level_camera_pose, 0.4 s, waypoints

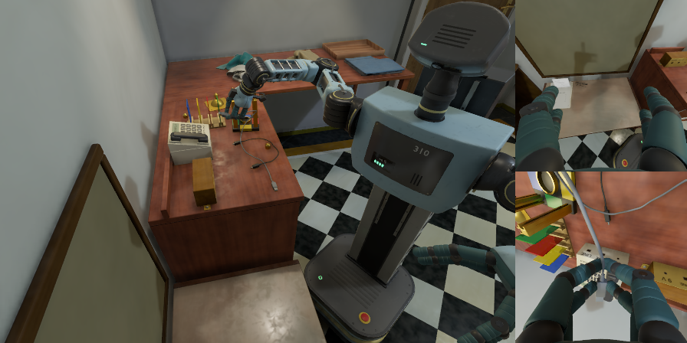R -113 537 929, -48 85 22, 21 36 -91, 0, tips 18 -2 130, 19 8 131, -19 13 130, -19 -12 130. L 277 427 181, -83 56 -1, -5 -6 100, 112, tips 19 66 131, 19 -66 131, -19 -66 131, -19 66 131. Base. Camera 715, -2 67 74, 100 2 0
R472634482452585522521536409000t500500500i500500500m500500500r500500500 L569607295417556499495494600112t500500500i500500500m500500500r500500500 B500500500

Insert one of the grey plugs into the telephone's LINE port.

R460658498480597512528517405000t500525481i500461468m500461471r500539471
